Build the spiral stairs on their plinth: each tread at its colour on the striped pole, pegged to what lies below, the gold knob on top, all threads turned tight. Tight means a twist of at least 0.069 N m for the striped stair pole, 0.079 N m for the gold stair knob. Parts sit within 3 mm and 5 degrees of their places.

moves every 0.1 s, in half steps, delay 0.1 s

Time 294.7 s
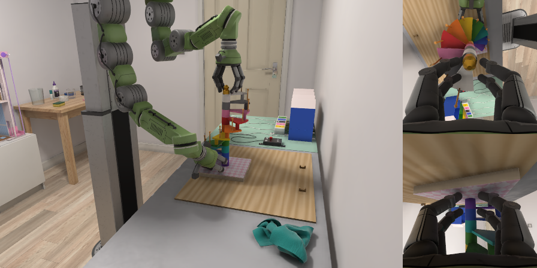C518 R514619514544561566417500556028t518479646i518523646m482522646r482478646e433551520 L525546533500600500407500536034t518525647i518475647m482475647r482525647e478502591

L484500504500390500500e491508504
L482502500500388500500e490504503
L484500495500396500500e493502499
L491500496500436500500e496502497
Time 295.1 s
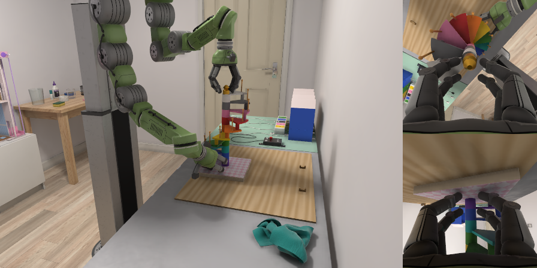C518 R514619514544561566417500556028t518479646i518523646m482522646r482478646e433552520 L521546533500600500410500457034t518525647i518475647m482475647r482525647e476503592

Re500496500 L497500499500476500500e501504497
hold
hold
L502500499
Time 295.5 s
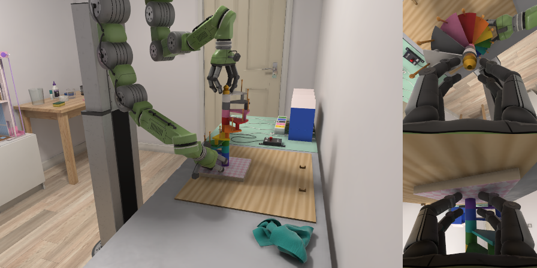C518 R514619514544561566417500556028t518479646i518523646m482522646r482478646e433551520 L521546532500600500415500448034t518525647i518475647m482475647r482525647e476503592

L501500497t500496500i500503500m500504500r500496500
Lt500494500i500506500m500506500r500494500
Lt500494500
Lt500494500i500506500m500506500r500494500
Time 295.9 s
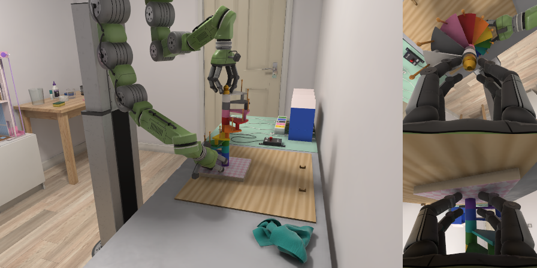C518 R514619514544561566417500556028t518479646i518523646m482522646r482478646e433551520 L521546532500600500415500448025t518520647i518479647m482480647r482520647e476503592

Lt500494500i500506500m500506500r500494500
Lt500499500i500501500m500506500r500494500
Lm500506499r500494499
Lm500506500r500494500
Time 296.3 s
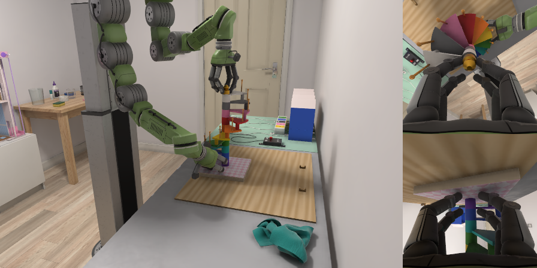C518 R514619514544561566417500556028t518479646i518523646m482522646r482478646e433551520 L521546532500600500415500448022t518518648i518480648m482486647r482513647e476503592

Lt500499499i500501499m500506500r500494500
Lm500505500r500495500
Lm500506499r500494499
Lt500495499i500506498m500505498r500495498
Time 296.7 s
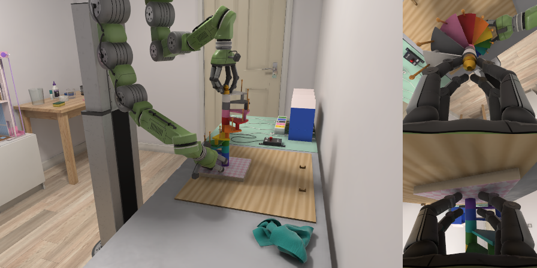C518 R514619514544561566417500556028t518479646i518523646m482522646r482478646e433551520 L521546532500600500415500448022t518518647i518480647m482493647r482507647e476503592

Lt500489496i500516494m500513493r500487493
Lt500483493i500524490m500521488r500479488
L501498502500508500500t500482492i500526489m500522487r500478487
L506498504500546500500
L513498504500588500500
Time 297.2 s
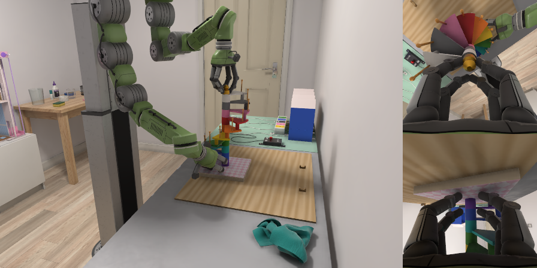C518 R514619514544561566417500556028t518479646i518523646m482522646r482478646e433551520 L521546532500600500408500461018t518516646i518482646m482495645r482505645e477504592

L517498503500608500500
L518498500500610500500e511504495
L516498496500610500500e510492493
L516498492500612500500e510492493
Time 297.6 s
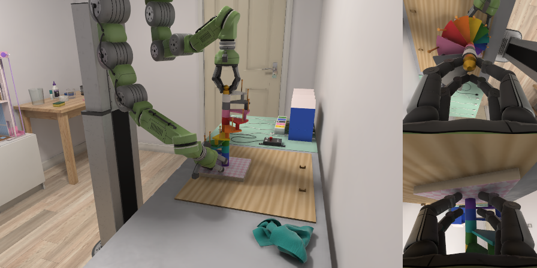C518 R514619514544561566417500556028t518479646i518523646m482522646r482478646e433551520 L525546532500600501408500540018t518516646i518482646m482495645r482505645e479505590

L515498490500612500500e511494490
L512498487500612500500e510496488
L508498485500612500500e509498487
L505498482498610501500e507498487
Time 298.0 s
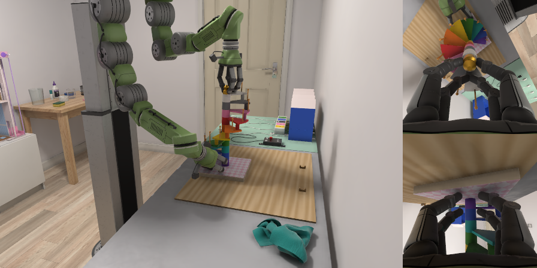C518 R514619514544561566417500556028t518479646i518523646m482522646r482478646e433551520 L527546530500600501469499595018t518516647i518482646m482495645r482505645e481504587

R496510504 L502498481498610501500e504498487
L497498481500612500500e503500487
L494498483500612500500e499498489
R496512504e498500501 L490498485500612500500e499502489
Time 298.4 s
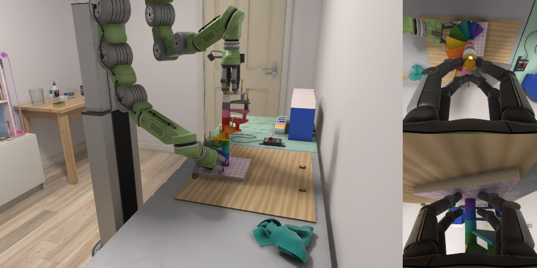C518 R514619514544561566417500556028t518479646i518522646m482522646r482478646e433552520 L527546526500600501550499587018t519516647i518482646m482495645r482505645e482504585

Re500496500 L487498487500610500500e496504493
L484498490500610500500e496502496
L483498493501612502500e493500499
L482498495501612502500e494498501
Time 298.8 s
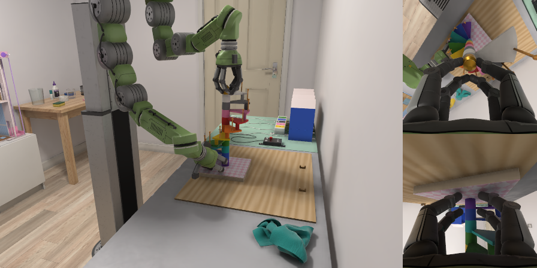C518 R514619514544561566417500556028t518479646i518523646m482522646r482478646e433551520 L524546524501600501598499521018t519516647i518482646m482495645r482505645e481505584

L482498500500612500500e493500504
L481498503500610500500e488500508
L483498506501610502500e489498510
Re500500500 L485498510501612502500e490496512
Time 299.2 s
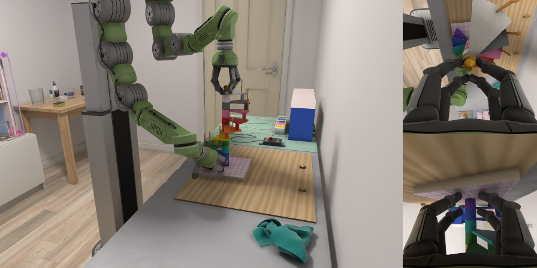C518 R514619514544561566417500556028t518479646i518523646m482522646r482478646e433550520 L521546525500600500582500442018t519516647i518482646m482495645r482505645e479505585

L487498513500612500500e491500513
L490498516500612500500e493510513
L495498516501612502500e496514509
Re497504504 L497498517503604501500t500486495i500519493m500516492r500484492e501518506
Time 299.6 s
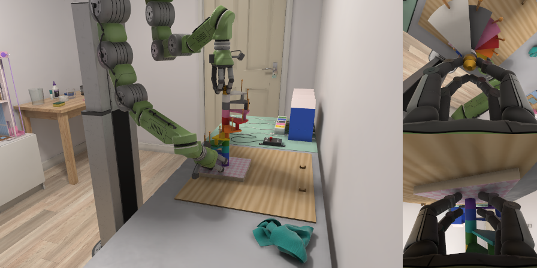C518 R514619514544561566417500556028t518479646i518523646m482522646r482478646e433551520 L519546528500600500511500401018t519516646i518482646m482495645r482505645e477507588

L499498512500564500500t500495498i500507498m500506497r500494497e499512503
L500498504500522500500t500501500i500499500m500499500r500501500
Lt500501500m500499500r500501500
Lt500502500i500499500m500499500r500502500
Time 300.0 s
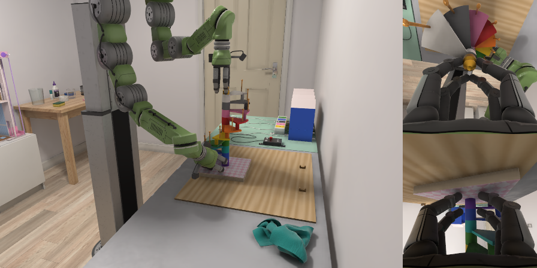C518 R514619514544561566417500556028t518479646i518523646m482522646r482478646e433551520 L519546529500600500482500402022t519518647i518480647m482493646r482507646e477508589

L500500500t500502500i500498500m500498500r500502500
Lt500505499i500495499m500493500r500507500
Lt500508499i500491499m500484500r500516500
Lt500505500i500493500m500485501r500515501
Lt500502500i500497500r500511501
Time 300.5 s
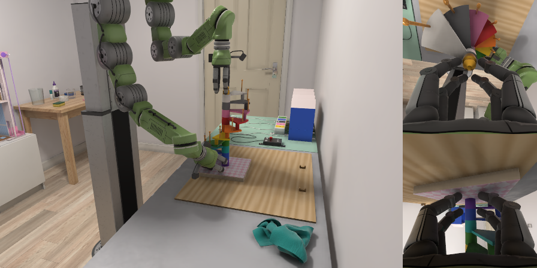C518 R514619514544561566417500556028t518479646i518523646m482522646r482478646e433551520 L519546529500600500483500402035t519525646i518474646m482483646r482517646e477508588

L500500500500492500500i500502500
L499500494500450500500i500503500m500498500
L500500487500406500500
L503500483500386500500m500499500r500501500
